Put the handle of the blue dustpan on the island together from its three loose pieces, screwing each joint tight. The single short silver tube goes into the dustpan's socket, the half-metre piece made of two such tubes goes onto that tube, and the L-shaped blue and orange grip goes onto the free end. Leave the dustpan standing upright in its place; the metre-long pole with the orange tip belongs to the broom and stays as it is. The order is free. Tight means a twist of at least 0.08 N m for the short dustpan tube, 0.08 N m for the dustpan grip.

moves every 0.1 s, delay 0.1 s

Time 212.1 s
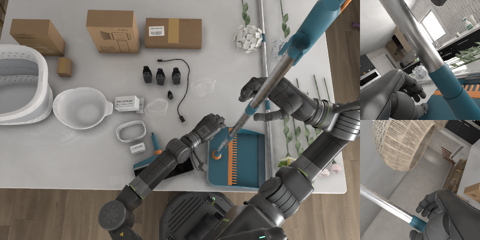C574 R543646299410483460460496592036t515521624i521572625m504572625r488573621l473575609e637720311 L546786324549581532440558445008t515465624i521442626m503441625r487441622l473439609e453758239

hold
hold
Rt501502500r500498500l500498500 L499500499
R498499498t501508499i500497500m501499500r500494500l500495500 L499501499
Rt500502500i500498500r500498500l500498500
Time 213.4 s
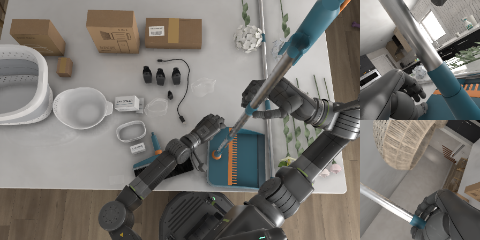C574 R543646298410483460460496591020t515528624i521563625m504564625r488560622l473562609e637720311 L546787323549581532440558445007t515464624i521442626m503441625r487441622l473439609e453759239

Ri500497500m500496500r500501500l500495500
R499499499i500501500m500496500l500495500 L500501499
Rm500496500l500495500
Rm500498500 L500501499
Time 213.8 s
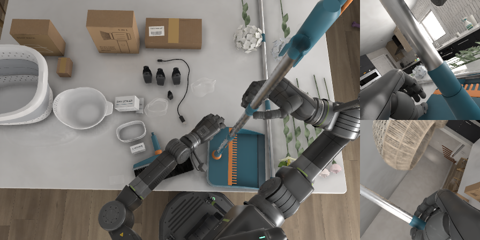C574 R543646299410483460460496591019t515526624i521561626m504559625r488561622l472556609e637720311 L546787324549581532440558445007t515464624i521442626m503441625r487441622l473439609e453759239

Rt501514497i499492498m500498499r500498499l500501500 Lt499505502
Rt502527492i499485495m500495497r500496499
Rt503535486i499481492m501491495r500495498 Lt499506502
Rt503532486l501499499
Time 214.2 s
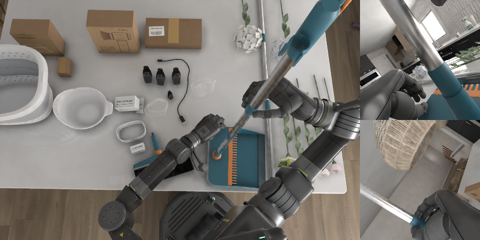C574 R543646298410483460460496591015t515529624i521560625m504559625r487559621l472556609e637720311 L546787323549581532440558445007t515463624i521442626m503441625r487441622l473439609e453758239

Rt503533486i499480492m501489495l501496499
R499499499500504500500l500497499
R499499498500509500500 L500503499t499507501
R500499497500511500500
R501499497500511500500
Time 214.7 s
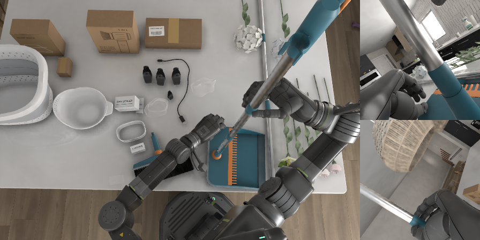C574 R543646299408483465465496594014t515530624i521559625m505559625r487559621l472555609e637719310 L546787324549581532440558445007t515463624i521442626m503441625r487441622l473439609e453759239

R500499498500508500500 L500502500t499508502
hold
Lt499509502
hold
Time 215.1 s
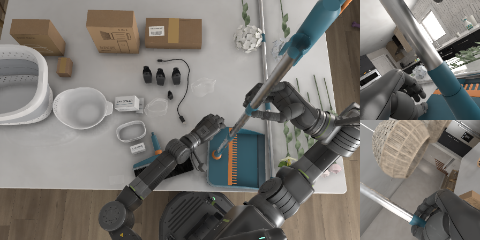C574 R543646298405483475476495597014t516531624i521560626m505559626r487560621l472555609e638717309 L546787324549581532440558445007t515463624i521442626m503441625r487441622l473439609e453759239

Rt502527490i499481493m500490496l501498499
Rt501512497i500492498m500496499r500498500l500499500
Rt500499500i500501500m500501500r500501500l500501500
Rt500499500r500501500 Lt499509502
Rt500499499i500502499m500502499r500502499l500502500
Rt500499500i500502500m500502500r500502500l500503500
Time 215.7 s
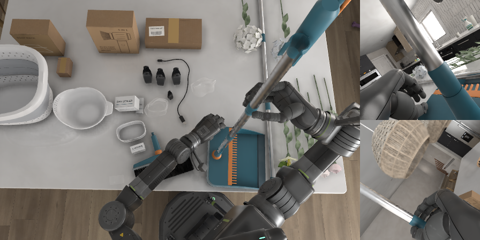C574 R543646298405483475476495597018t516528624i521562626m505561626r487561622l472556609e638716309 L546787324549581532440558445007t515464624i521442626m503441625r487441622l473439609e453759239

Rt500496500i500505500m500505500r500505500l500505500 Lt499509501
Rt500492501i500508500m500509500r500509500l500510500 Lt499510501
Rt500495500
Rt500498500i500503499l500510500
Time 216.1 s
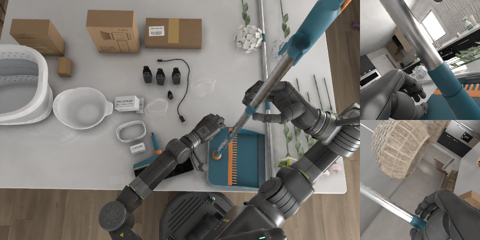C574 R543646298405483476476496597030t516523624i521569626m505568626r487568621l472564609e638716309 L546787324549581532440558445008t515464624i521442626m503441625r487441622l473439609e454759239

Rl500507500
hold
Rt499501500
Lt498509503
hold
Rt500499500i500502500m499501499r501502500l500502500
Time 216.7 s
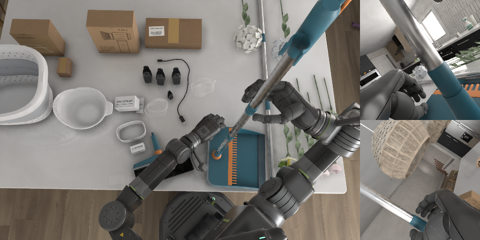C574 R543646298405483476476496597032t515523624i521570625m505571626r487571621l473573609e638716309 L546787324549581532440558445008t515464624i521442626m503441625r487441622l473439609e454759239

R502499500 L499501499
R507499502t500498501i500502501m500502500r500502500l500502500 L499498499i500499500r500499500l500499500
R514500504t500495500i500504500m500505500r500504500l500504500 L498492500
R520500505t500498500i500502500m500502500r500502500l500502500 L496486500t499509501m501499500
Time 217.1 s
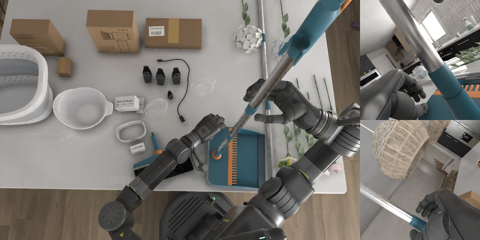C574 R545646299405483476476496597035t515522624i521572625m504572625r488573621l473575609e638717309 L546786323549581532440558445009t515466625i521442626m503441625r487441622l473439609e453758239

R527499506t500494500i500506500m500506500r500506500l500506500 L489478500t500507500i500497500m501497500r500497500l500497500
R532498507t500498500i500502500m500501500r500501500l500502500 L480473501t501495499i500499500m500499500r500499500l500499500
R534499508t500494500i500506500m500506500r500506500l500505500 L473470502t501498499i500494500m500495501r500494500l500495500
R533499508t500499500i500501500m500501500r500501500l500501500 L470468503t501495499i500499500m500499501r500499500l500499500
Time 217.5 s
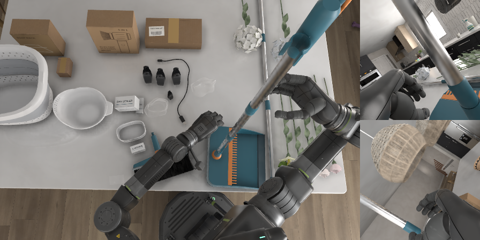C574 R557646302405482476476496597045t515517624i521577626m504577625r488578621l473580609e637725311 L541778324549581532440558445020t514474626i521439626m504439625r487439622l473437609e450754239

R527499506t500495500i500504500m500504500r500505500l500504500 L469467504t501503499i500494500m500494500r500494500l500494500e488487495
R518499504 L469469504t501499500i501500500m500500499r500500499l500499500e490487496
R509499502 L475474503t500505500i500495500m500494500r500495500l500495500
Rm500501500 L482482501t500507500i500493500m500493500r500493500l500493500
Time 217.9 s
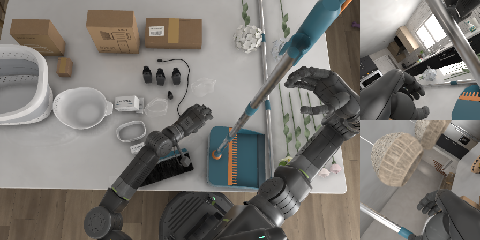C574 R569646305405483476476496597053t514513624i521581625m504581625r488582621l473583609e636730313 L529765326549581532440558445022t515472625i521435626m504435625r487435622l473432609e444750236

R499499499 L490490500
hold
hold
hold
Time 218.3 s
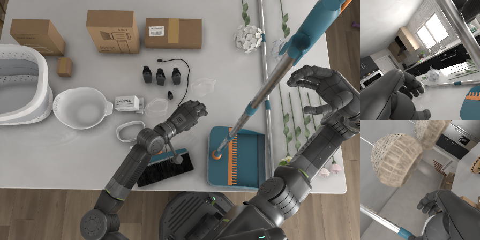C574 R570646305405483476476496597055t514511624i521581625m504581625r488583621l473584609e636730313 L524760327549581532440558445035t515478625i521428626m504429625r487428622l473426609e443748235

hold
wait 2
R499498498 L499500499
hold
R499499498
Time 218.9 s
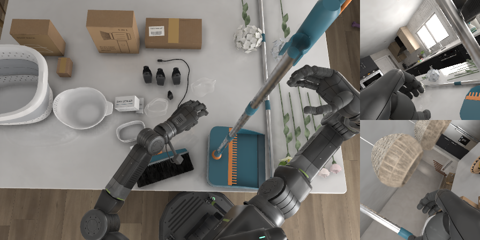C574 R570646305405483476476496597055t514511624i521581625m504581625r488583621l473584609e636730313 L524760327549581532440558445035t515478625i521428626m504428625r487428622l473426609e443748235

hold
hold
hold
hold
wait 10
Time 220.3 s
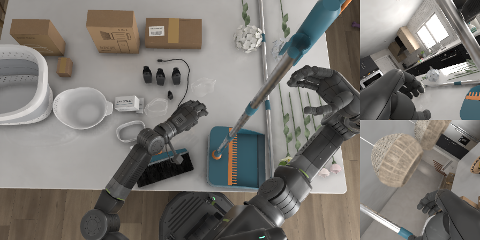C574 R570646305405483476476496597055t514511624i521581625m504581625r488583621l473584609e636730313 L524760327549581532440558445035t515478625i521428626m504428625r487428622l473426609e443748235

done
